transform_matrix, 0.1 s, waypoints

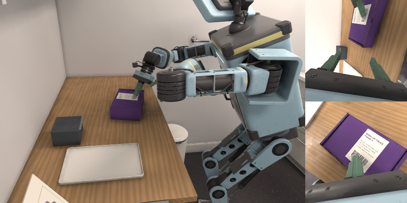R 555 -86 890, 36 44 -82, 78 -63 0, 0. L 436 49 967, 82 -1 -57, -57 0 -82, 80. Base. Camera 417 1021 1409, 4 -89 -45, -100 -6 4
right matrix: 0.518 0.776 0.360 0.555 0.639 -0.631 0.441 -0.086 0.569 0.002 -0.822 0.890; gripper: 0.000
left matrix: -0.003 -0.572 0.820 0.436 -1.000 -0.004 -0.006 0.049 0.006 -0.820 -0.572 0.967; gripper: 0.080
base: 0.000 0.000 0.000

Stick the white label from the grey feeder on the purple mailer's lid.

right matrix: 0.519 0.776 0.359 0.548 0.638 -0.631 0.441 -0.086 0.568 0.000 -0.823 0.884
left matrix: -0.001 -0.561 0.828 0.436 -1.000 -0.004 -0.004 0.049 0.005 -0.828 -0.561 0.967
